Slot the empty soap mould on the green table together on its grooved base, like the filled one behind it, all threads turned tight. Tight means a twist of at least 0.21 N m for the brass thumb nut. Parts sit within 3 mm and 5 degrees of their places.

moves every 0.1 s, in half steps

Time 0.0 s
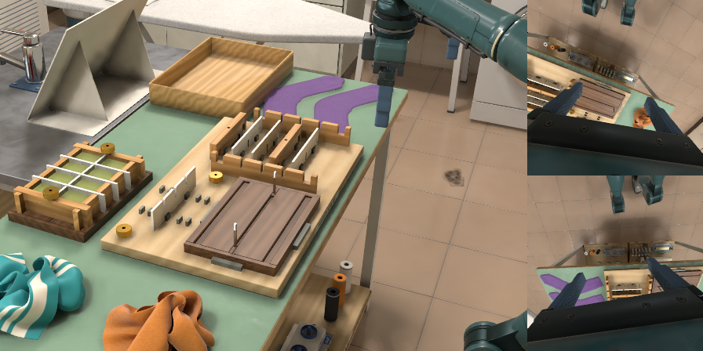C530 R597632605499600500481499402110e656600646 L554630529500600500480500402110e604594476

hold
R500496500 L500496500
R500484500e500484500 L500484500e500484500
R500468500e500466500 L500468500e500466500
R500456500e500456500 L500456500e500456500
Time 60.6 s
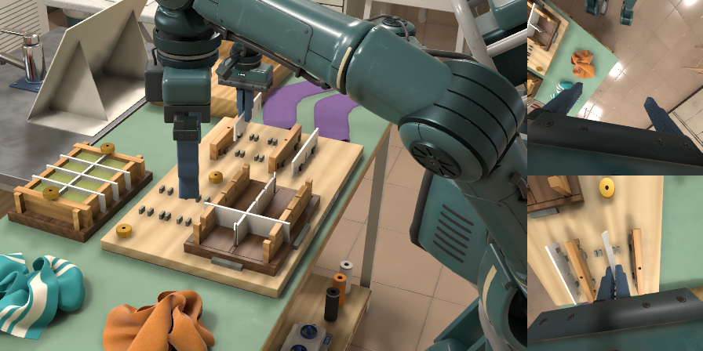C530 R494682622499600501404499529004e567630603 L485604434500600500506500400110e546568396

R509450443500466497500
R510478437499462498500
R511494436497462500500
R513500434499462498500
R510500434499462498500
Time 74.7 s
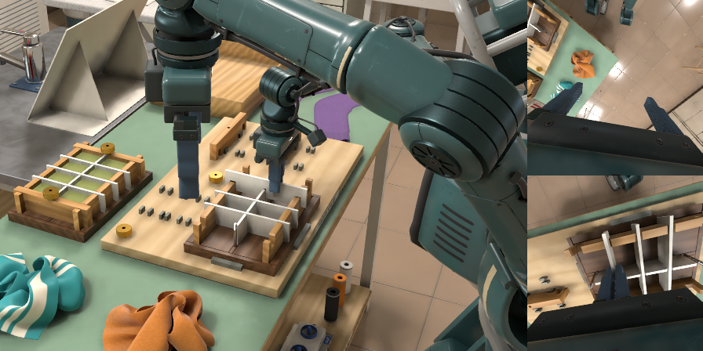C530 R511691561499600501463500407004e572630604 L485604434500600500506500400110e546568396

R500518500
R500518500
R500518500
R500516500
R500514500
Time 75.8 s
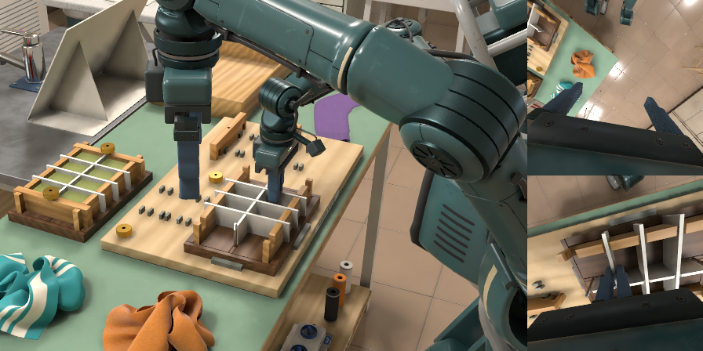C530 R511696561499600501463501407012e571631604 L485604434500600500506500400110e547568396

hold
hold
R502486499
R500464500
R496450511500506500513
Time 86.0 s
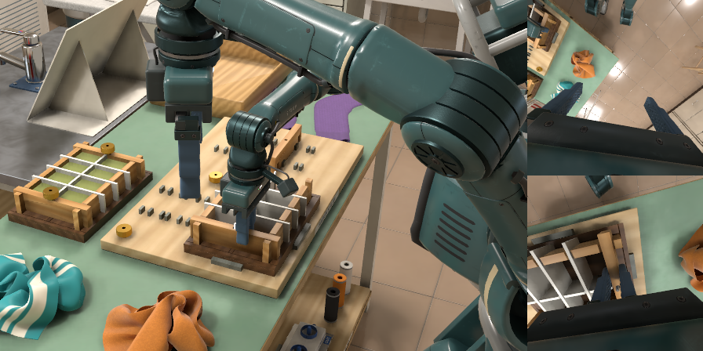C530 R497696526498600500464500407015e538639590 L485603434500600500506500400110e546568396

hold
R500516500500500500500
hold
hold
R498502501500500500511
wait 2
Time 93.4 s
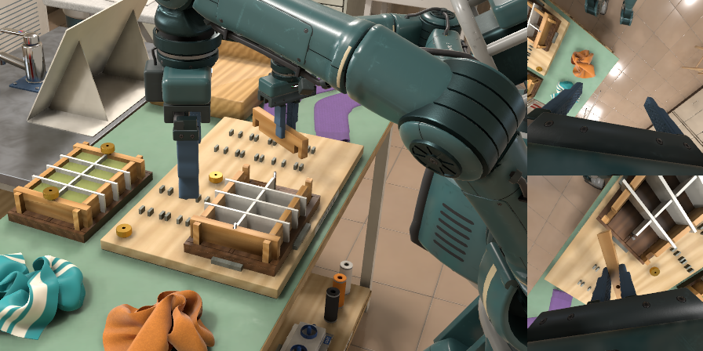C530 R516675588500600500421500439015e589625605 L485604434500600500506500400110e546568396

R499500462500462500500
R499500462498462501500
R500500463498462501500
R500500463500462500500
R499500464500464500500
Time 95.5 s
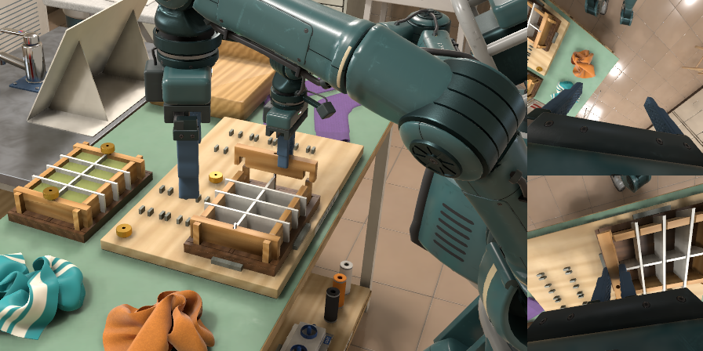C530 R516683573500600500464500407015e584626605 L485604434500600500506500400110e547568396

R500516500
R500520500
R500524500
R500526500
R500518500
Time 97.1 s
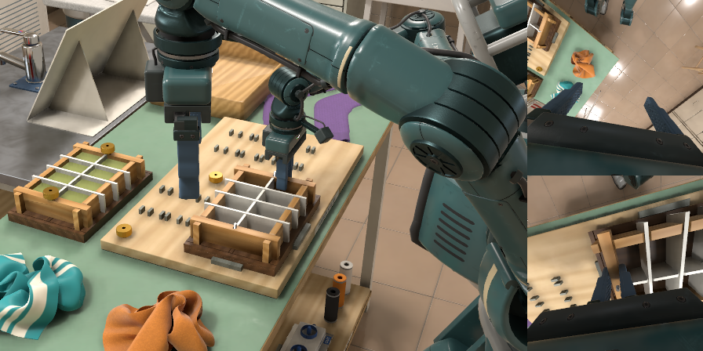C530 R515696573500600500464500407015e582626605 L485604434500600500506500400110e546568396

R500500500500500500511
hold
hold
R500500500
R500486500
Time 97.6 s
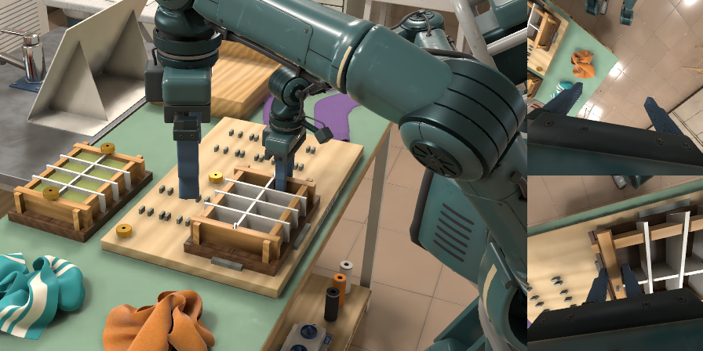C530 R515696573500600500464500407026e582626605 L485604434500600500506500400110e546568396

R500464500
R485448507500504500513
R460446524500512500500
R433460535499520498500
R418482543499526498500
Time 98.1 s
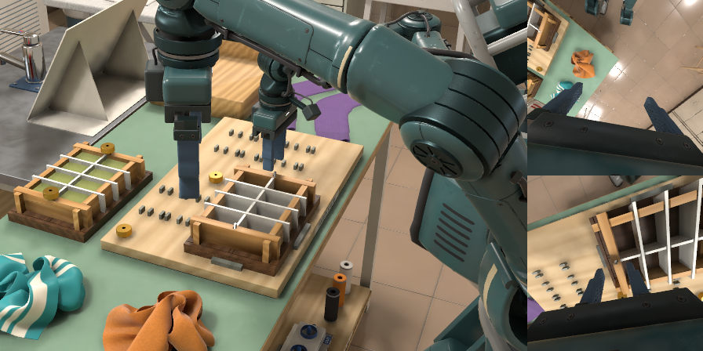C530 R508685577500600500456500410039e578628605 L485604434500600500506500400110e547568396

R409498548502528499500
R409502550503528500500
R412512548501526502500
R418530546501526502500
R437548534501520502500
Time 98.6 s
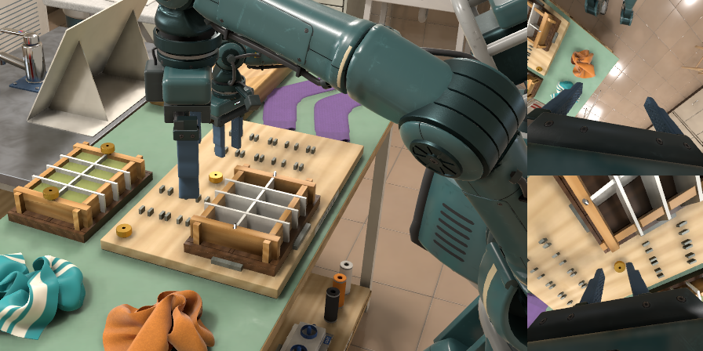C530 R484687590501600499435500424039e558634601 L485604434500600500506500400110e547568396

R466558518
R488554507501504502500
R498540504
R501524502
R500514500
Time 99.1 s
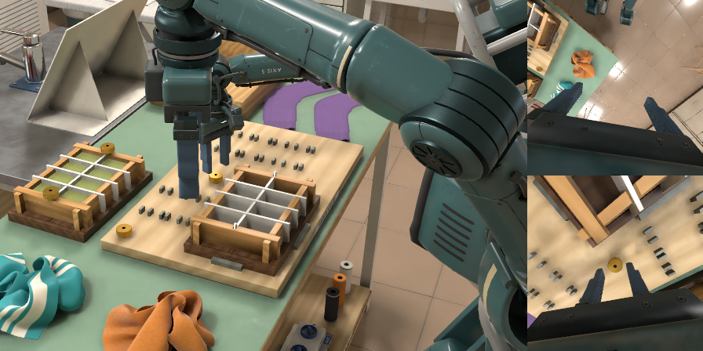C530 R480699592500600500431500427039e554637599 L485604434500600500506500400110e547568396

R500508500
hold
R500502500
hold
hold
R500512500
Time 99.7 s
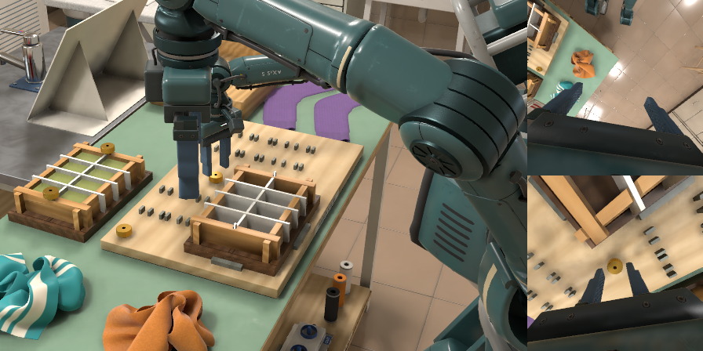C530 R480700592500600500431500427039e554638599 L485604434500600500506500400110e546568396

R501524502502498499500
R501528502
R500526500500500500500
R500516500
hold
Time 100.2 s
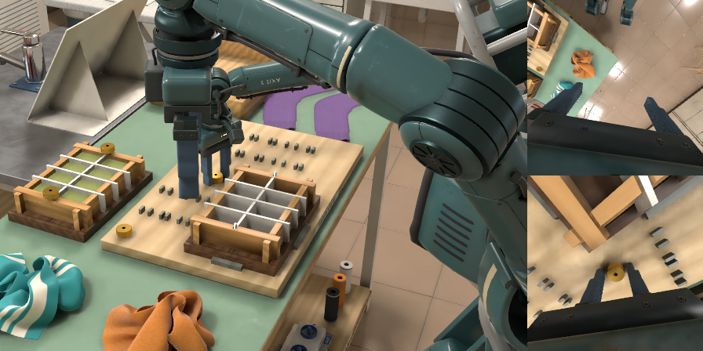C530 R480706592501600500432501427039e554639598 L485604434500600500506500400110e547568396

R499500498
R499500498500500500461
hold
hold
hold
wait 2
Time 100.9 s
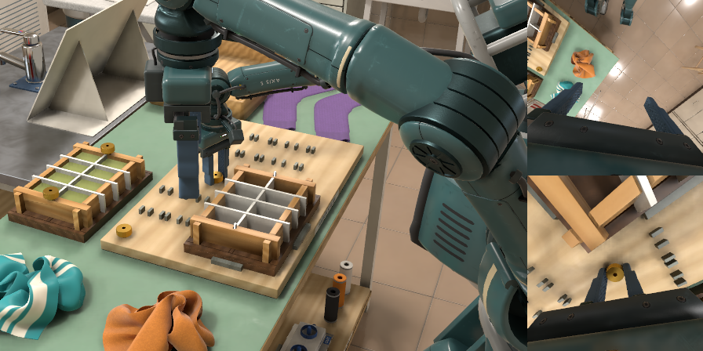C530 R480706592501600500432501427029e554639598 L485604434500600500506500400110e547568396

R500470500
R502438499500498500500
R509414495500494500500
R518404490500488500500
R536414480500478500500
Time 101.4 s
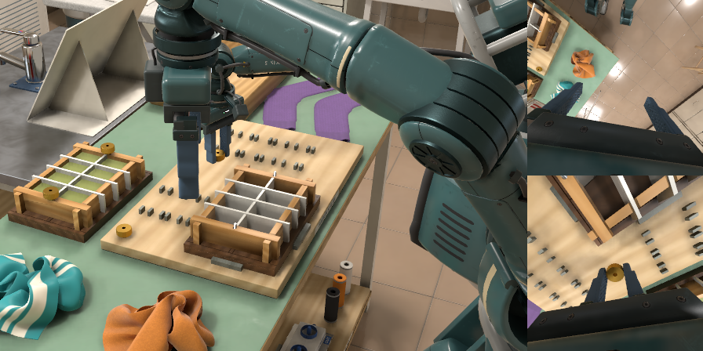C530 R482689591500600500435500424029e556635600 L485604434500600500506500400110e546568396

R551436473499470498500
R557464468499464498500
R558486467499462498500
R560498465499462498500
R560500465499462498500
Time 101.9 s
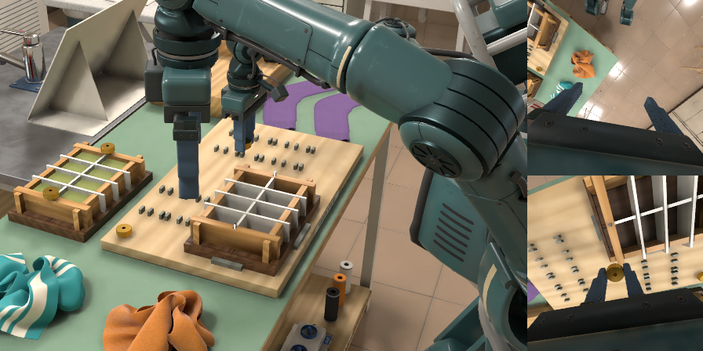C530 R497680583500600500463500407029e568630603 L485604434500600500506500400110e546568396

R560500465499464498500
R558502467499464498500
R548510473500470500500
R536518480500480500500
R518522490499490498500
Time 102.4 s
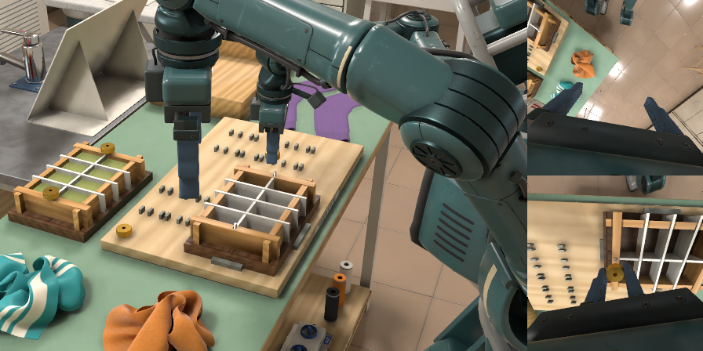C530 R510682575500600501491501400029e579627605 L485604434500600500506500400110e546568396

R506520498499496498500
R500516500
R500512500
R500506500
hold
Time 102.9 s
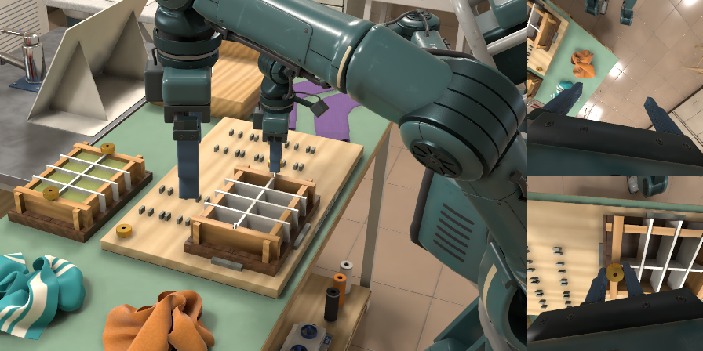C530 R511686575501600500493500400029e579627605 L485604434500600500506500400110e547568396

hold
R500500500
R500502500500500503500
R500506500
R500508500
R500508500
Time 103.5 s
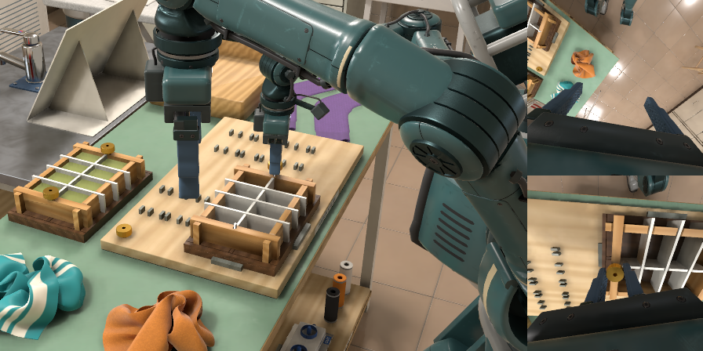C530 R511687575500600500493500400029e580626605 L485604434500600500506500400110e547568396

R499508498
R500508500
R500508500
R500506500
R500504500
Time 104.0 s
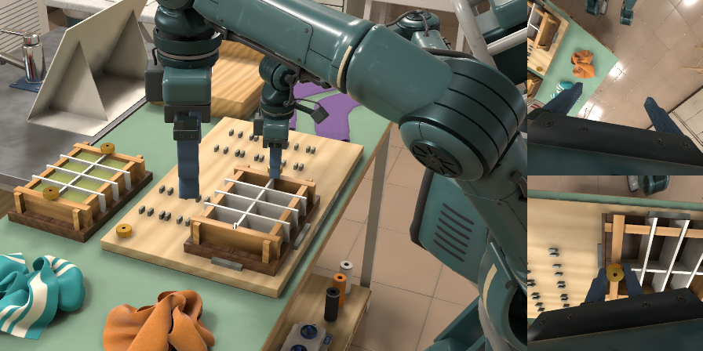C530 R511689575500600500493500400029e579627605 L485604434500600500506500400110e547568396

R500502500500506500500
R500504500500540500500
R499504498500576500500
R499504498498592501500
R499504498498596501500
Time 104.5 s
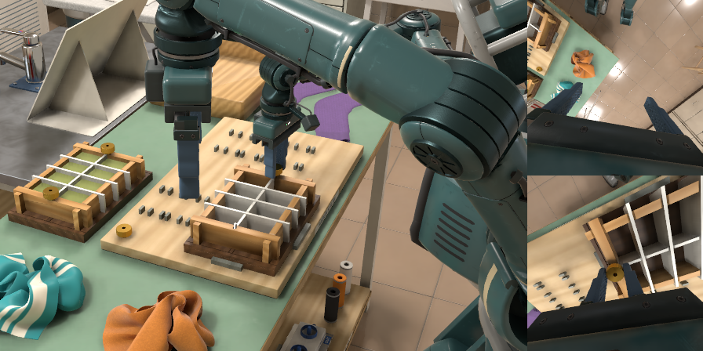C530 R511689575499600500449500414029e579626605 L485604434500600500506500400110e547568396

R500504500500596500500
R500504500500596500500
R500504500500596500500
R500502500500598500500
R500502500500596500500
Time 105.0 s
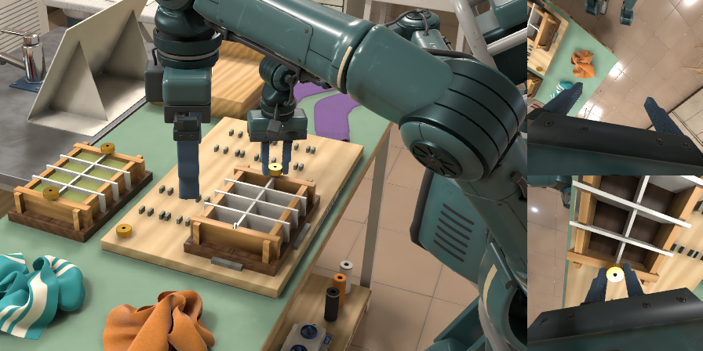C530 R511689575499600500400500494029e579626605 L485604434500600500506500400110e546568396

R500504500500598500500
R500504500500596500500
R500504500500596500500
R500504500500596500500
R500504500500596500500
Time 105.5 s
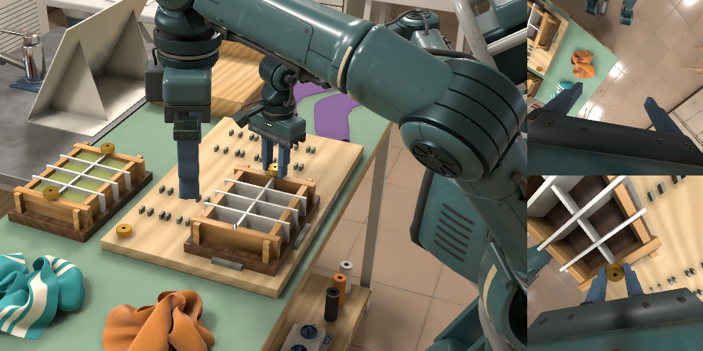C530 R511689575500600500432500573029e579626605 L485604434500600500506500400110e546568396

R500502500500596500500
R500504500500596500500
R500504500498596501500
R500504500498596501500
R500502500500596500500
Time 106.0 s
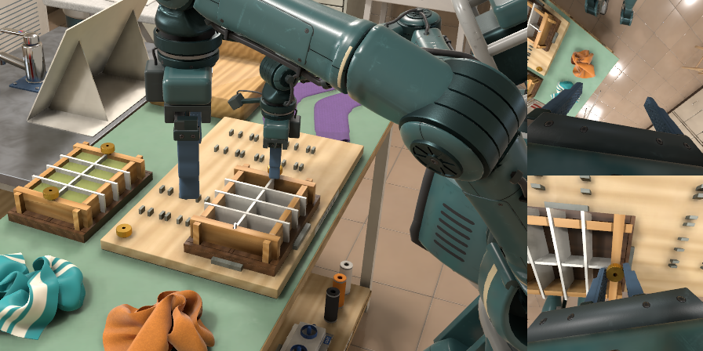C530 R511690575499600500506500600029e579625605 L485604434500600500506500400110e547568396

R500504500499594498500
R500504500499594498500
R500502500500596500500
R500504500500596500500
R500504500498596501500
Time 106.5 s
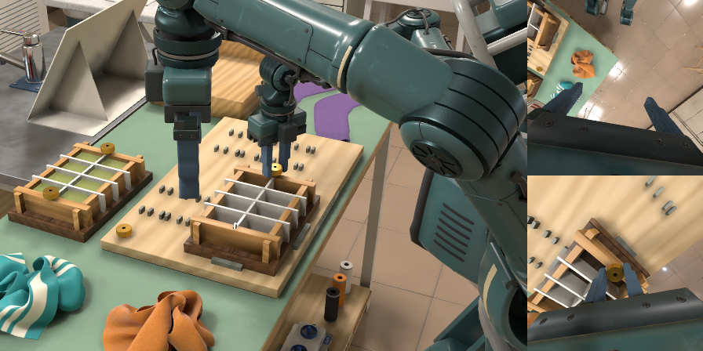C530 R511690575499600500586501551029e579625605 L485604434500600500506500400110e547568396

R500502500498596501500
R500502500499596498500
R500502500499596498500
R500504500500596500500
R500504500500598500500
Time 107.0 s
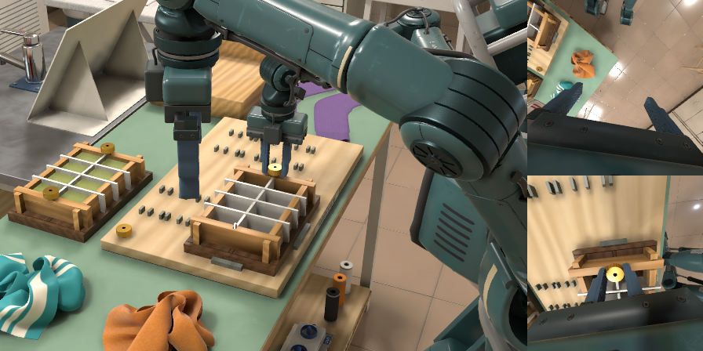C530 R511690575499600500594501466029e579625605 L485604434500600500506500400110e547568396

R500504500500596500500
R500504500500584500500
R500504500500548500500
hold
hold
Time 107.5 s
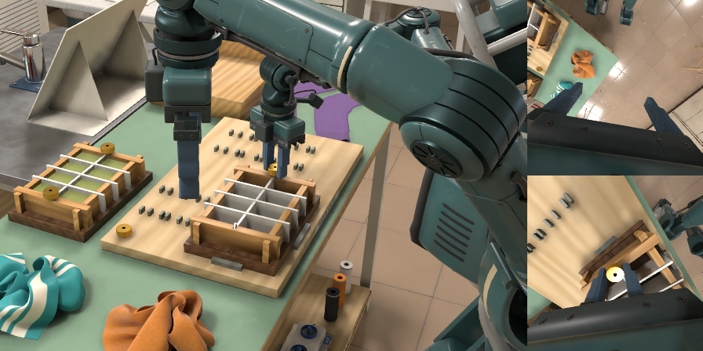C530 R511690575499600500567501426029e579625605 L485604434500600500506500400110e547568396

R500500500500500500500
hold
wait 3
R500500500500500500510
R500500500500500500507
hold
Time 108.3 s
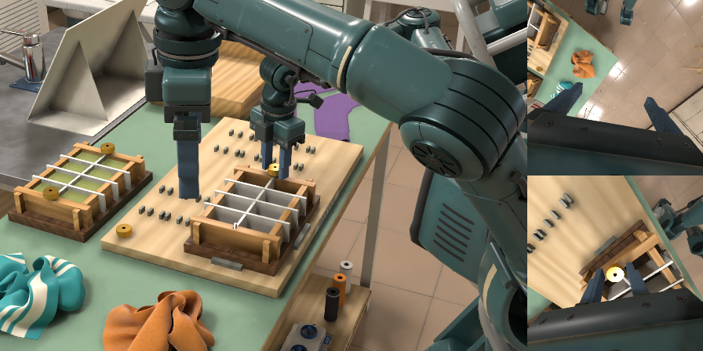C530 R511690575499600500567501426039e579625605 L485604434500600500506500400110e547568396

hold
R500502500500474500500
R500502500500430500500
R498502501500400500500
R498502501500392500500
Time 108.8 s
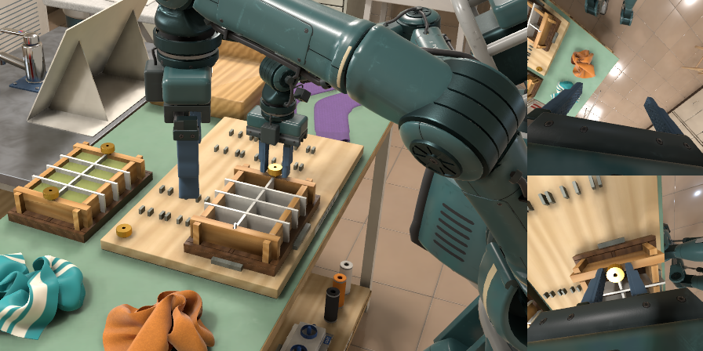C530 R511690575499600500596501470036e579625605 L485604434500600500506500400110e547568396

R499502498500390500500
R500500500500390500500
R500500500500388500500
R500500500500390500500
R500500500500390500500
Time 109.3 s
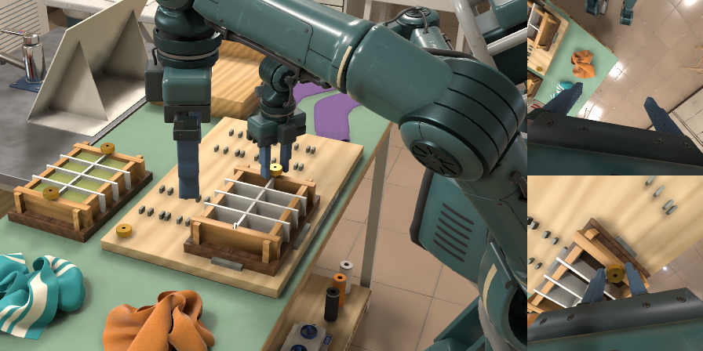C530 R511690575499600500575501566036e579625605 L485604434500600500506500400110e547568396

R500500500501390502500
R500500500501390502500
R500500500500390500500
R500500500500388500500
R500500500500388500500
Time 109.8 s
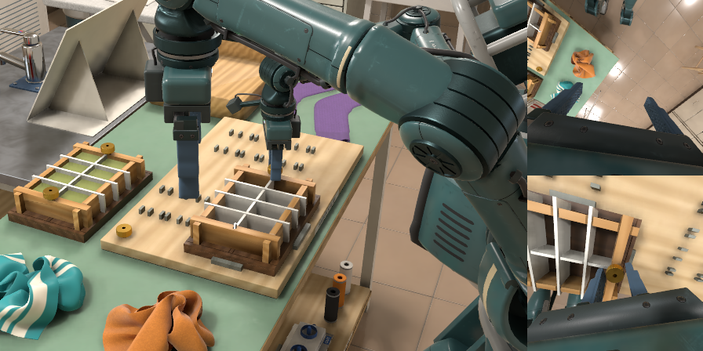C530 R511690575499600500481500598036e579624605 L485604434500600500506500400110e547568396

R500500500500390500500
R500500500500390500500
R500500500500390500500
R500500500501388502500
R500500500501390502500e498508501
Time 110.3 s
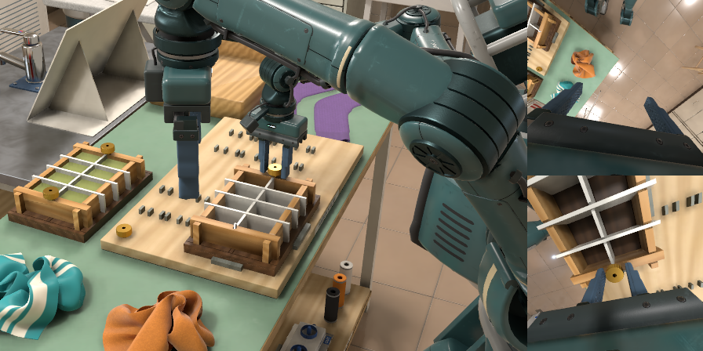C530 R511690575499600500406499535036e579624605 L485604434500600500506500400110e547568396

R500500500502390499500
R500500500500390500500
R500500500500388500500
R500498500500388500500
R500500500500390500500
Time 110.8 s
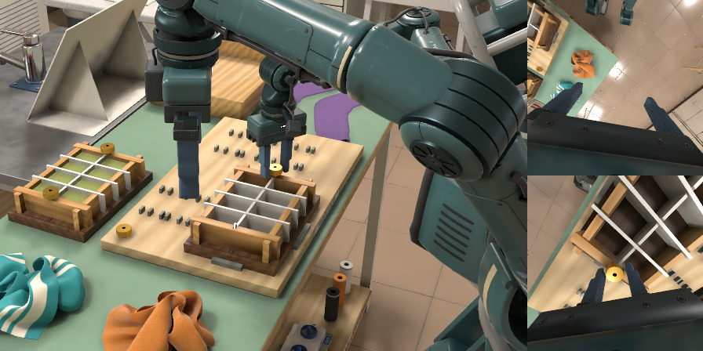C530 R511690575499600500422499437036e579625605 L485604434500600500506500400110e547568396

R500502500500390500500
R500500500501390502500
R500500500501390502500
R500500500502390499500
R500500500502414499500
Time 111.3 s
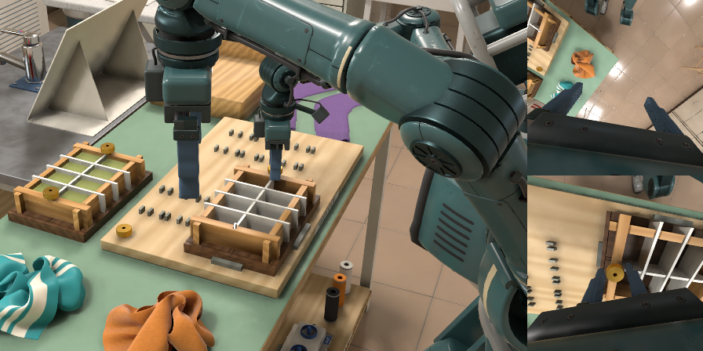C530 R511690575499600500511500401036e579624605 L485604434500600500506500400110e546568396

R500500500500458500500
hold
hold
R500500500500502500464
hold
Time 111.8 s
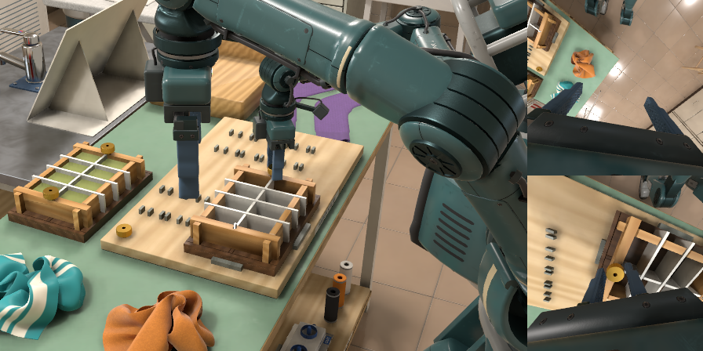C530 R511690575499600500521500402030e579624605 L485604434500600500506500400110e546568396

R500500500500500500500
hold
R500500500500524500500
R500500500500568500500
R500500500500600500500
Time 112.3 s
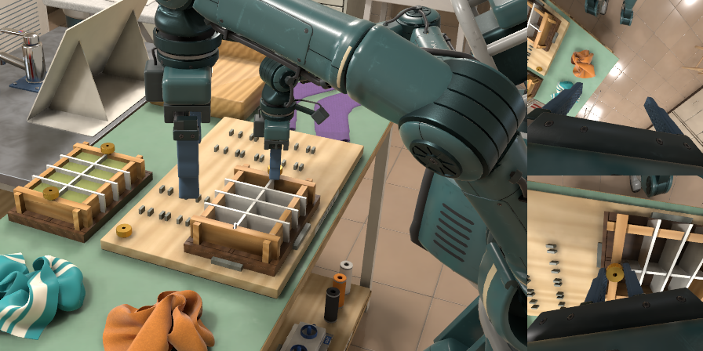C530 R511690575499600500499500400029e579624605 L485604434500600500506500400110e546568396

R500500500500610500500
R500500500500610500500
R500500500500610500500
R500500500498612501500
R500500500498612501500
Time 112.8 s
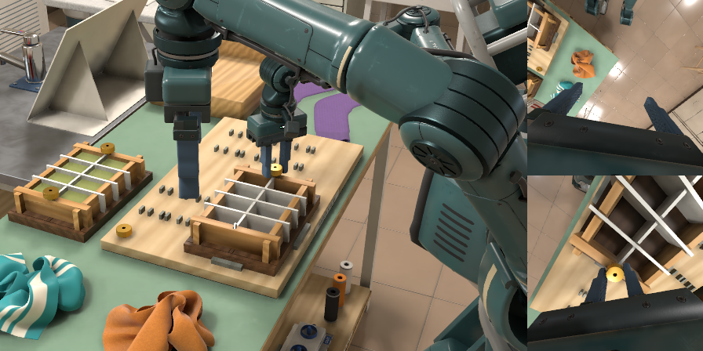C530 R511690575499600500409499458029e579624605 L485604434500600500506500400110e546568396

R500500500500610500500
R499500498498610501500e498506501
R499500498498610501500
R499500498498612501500
R499500498498612501500
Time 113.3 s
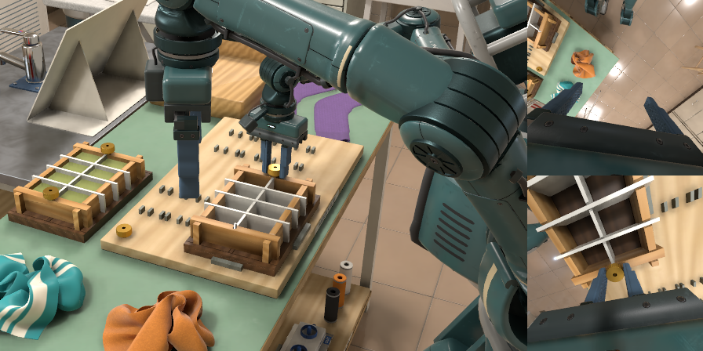C530 R511690575499600500417499556029e579625605 L485604434500600500506500400110e547568396

R499500498498610501500
R499500498498610501500
R497500500500610500500
R497500500500610500500
R497500500498612501500
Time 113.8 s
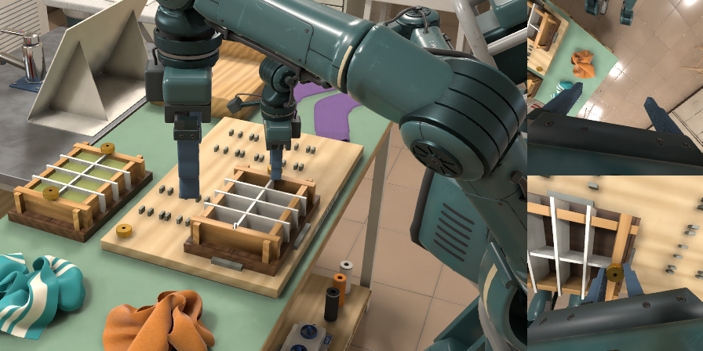C530 R511690575500600500505500600029e579624605 L485604434500600500506500400110e546568396

R497500500498612501500
R497500500500610500500
R497500500500610500500
R498500501498610501500
R498500501500612500500
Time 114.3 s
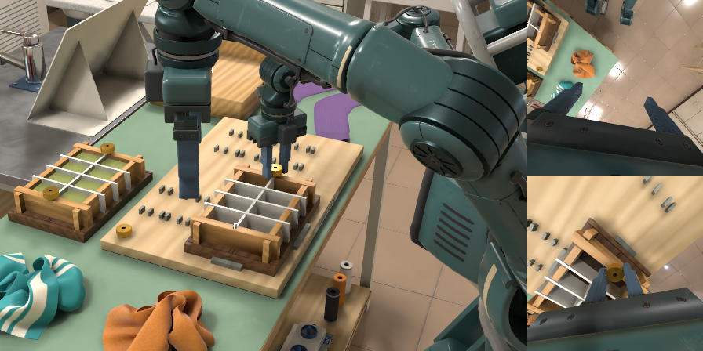C530 R511690575499600500588501548029e579624605 L485604434500600500506500400110e547568396

R498500501500610500500
R498500501500612500500e503506503
R498502501500612500500
R498500501500612500500
R498502501500612500500
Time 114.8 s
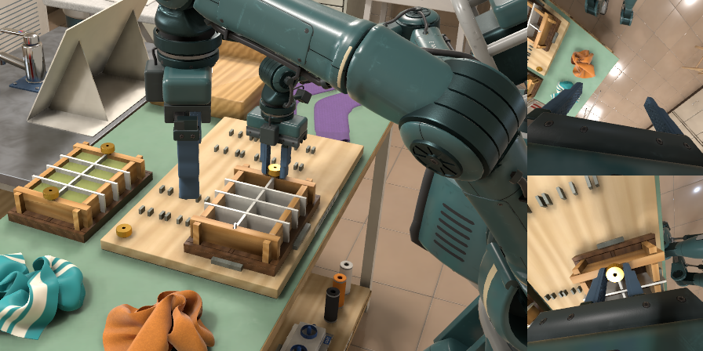C530 R511690575499600500591500458029e579625605 L485604434500600500506500400110e546568396

R498502501500586500500
R500500500500542500500
R500500500500512500500
hold
hold
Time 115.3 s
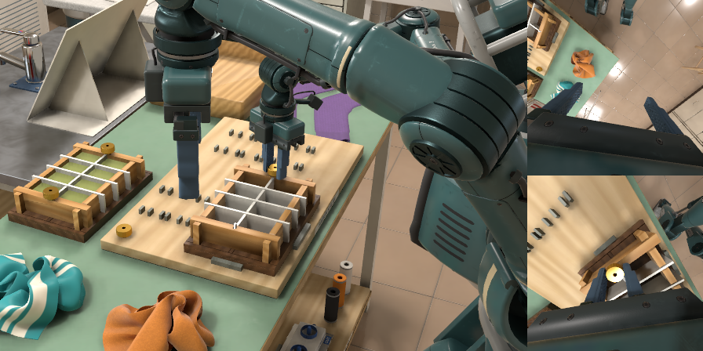C530 R511690575499600500568500426029e579625605 L485604434500600500506500400110e547568396

R500500500500500500510
R500500500500500500507
hold
hold
R500500500500474500500
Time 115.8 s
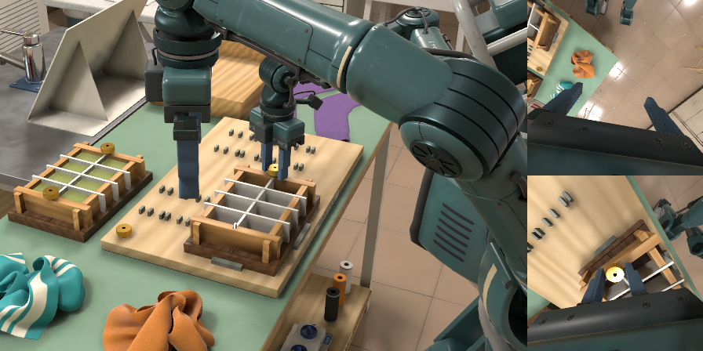C530 R511690575499600500569501428036e579625605 L485604434500600500506500400110e547568396

R500500500500430500500
R500500500500402500500
R500500500500392500500
R500500500500390500500
R500500500500388500500
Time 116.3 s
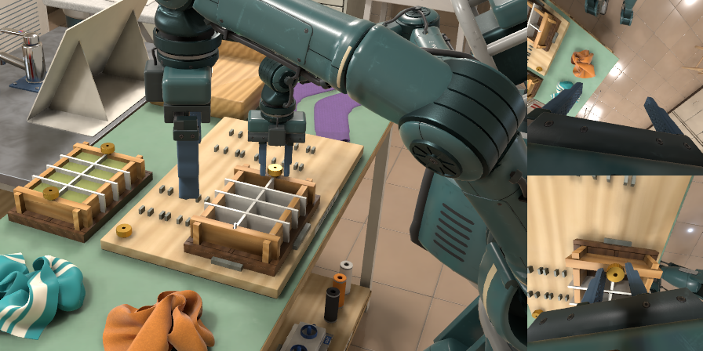C530 R511690575500600500599500511036e579625605 L485604434500600500506500400110e547568396

R500500500501388502500
R500500500501390502500
R500500500500388500500
R501500502500390500500
R501500502500390500500
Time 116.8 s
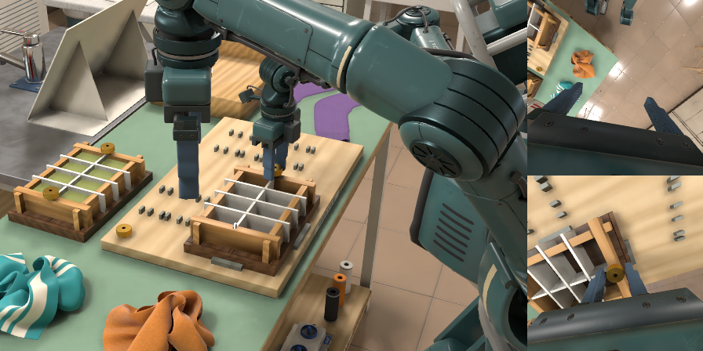C530 R511690575499600500541500591036e579624605 L485604434500600500506500400110e547568396

R500500500500390500500
R500500500500390500500e498506501
R500500500501390502500
R500498500501388502500
R500500500502388499500
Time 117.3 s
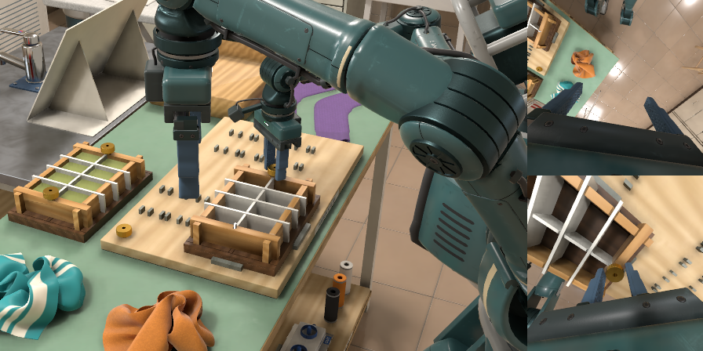C530 R511690575499600500444499583036e579624605 L485604434500600500506500400110e546568396

R500500500502388499500
R500500500500388500500
R500500500500390500500
R500500500500390500500
R500500500500390500500
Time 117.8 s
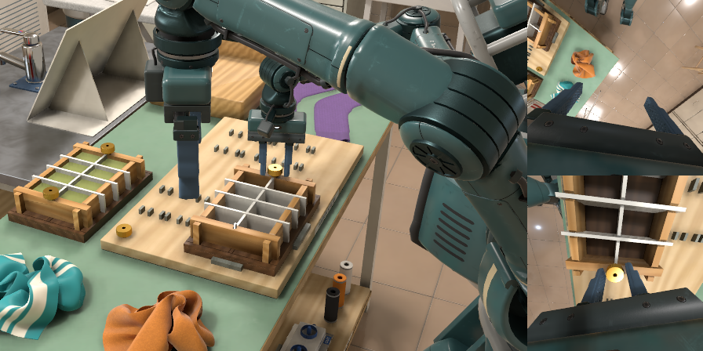C530 R511690575499600500400499494036e579624605 L485604434500600500506500400110e546568396

R500500500500390500500
R500500500500388500500
R500500500500390500500
R500500500500390500500
R500500500500390500500
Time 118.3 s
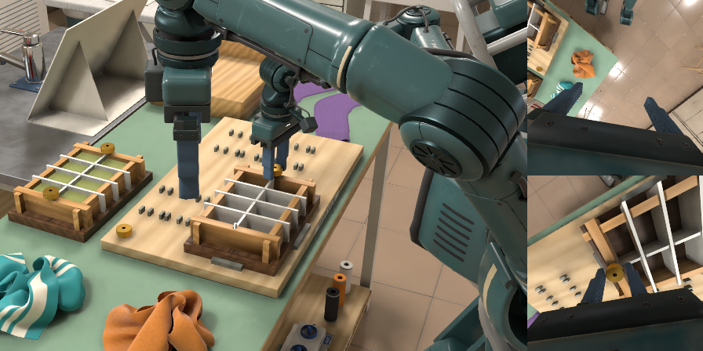C530 R511690575499600500454499411036e579624605 L485604434500600500506500400110e546568396

R500500500502390499500e500508503
R500498500503390500500
R500498500501412502500
R500500500500456500500
hold
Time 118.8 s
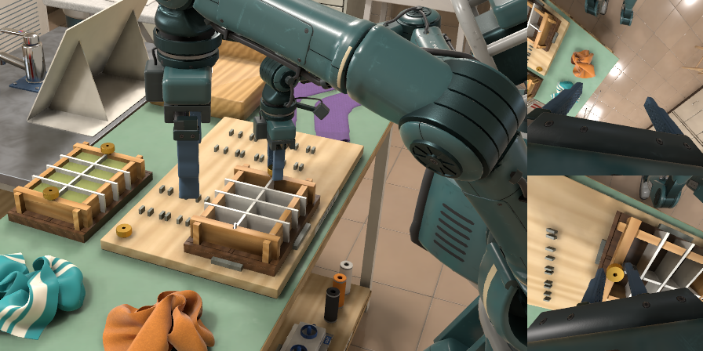C530 R511690575499600500522500402036e579625605 L485604434500600500506500400110e547568396

hold
R500500500500500500464
hold
hold
hold
